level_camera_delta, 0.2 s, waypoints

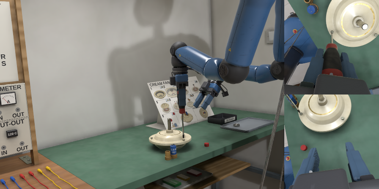R 268 272 1462, -59 74 -32, -48 0 88, 50. L 157 220 1289, 0 100 0, -3 0 100, 30. Base. Camera 438, -1 14 99, 100 6 0

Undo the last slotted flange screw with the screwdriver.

R500500500500500500500 L500500501500558500470 B500500500
